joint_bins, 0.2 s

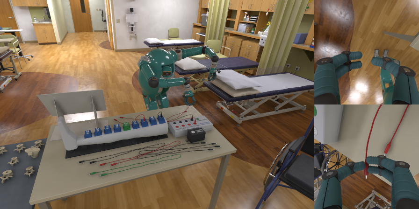R joints 77 42 -67 98 58 -80 -115, 529 -80 83, 33 4 -94, -94 -12 -33, 2, tips 0 -11 129, 12 7 130, -12 9 130. L joints 84 85 -70 106 -82 85 -49, 443 343 196, 0 0 -100, 1 -100 0, 18, tips 0 18 129, 12 -17 131, -12 -17 131. Torso joints 472. Base. Camera 1408 -1298 912, -65 59 -49, 66 75 2

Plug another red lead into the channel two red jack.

124 149 120 161 88 142 123 0 128 128 128 128 128 128 128 128 128 128 128 128 128 128 128 128 37 128 128 128 128 128 128 128 128 128 128 128 128 128
